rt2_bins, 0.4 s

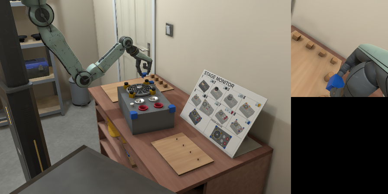R 657 -113 147, 1 0 -100, 94 -35 1, 15, tips 20 32 148, 21 79 150, 8 54 76, -14 51 67. Base. Camera -373 -1303 747, 59 68 -45, 75 -66 -2

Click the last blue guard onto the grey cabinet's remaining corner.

0 58 121 142 128 128 122 254 128 128 128 128 128 128 128 128 128 128 128 128 128 128 128
